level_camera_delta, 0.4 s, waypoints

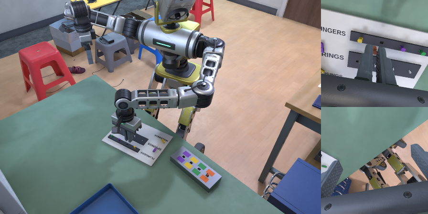R -330 622 1024, 0 100 0, -31 0 95, 110. L -136 815 691, 0 100 -2, -85 1 53, 7. Base. Camera 879, 0 68 73, 100 1 0

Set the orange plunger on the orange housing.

R500500500 L625462440483512499493 B500500500
